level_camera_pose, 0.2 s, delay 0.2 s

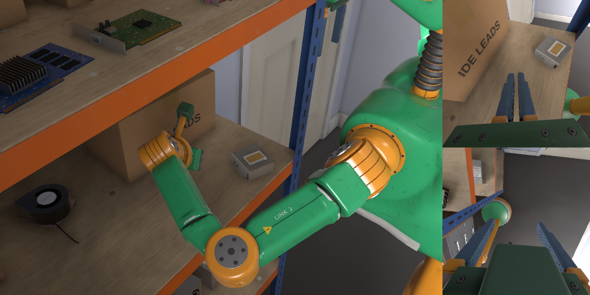R 258 488 981, 0 100 0, 63 0 78, 80. L -56 604 686, 18 69 70, 97 1 -25, 6. Camera 1637, 0 64 77, 100 0 0
R564622495500600500563500578080 L486651421518569570597501475006

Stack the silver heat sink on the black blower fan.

L500652430541569560583501444061
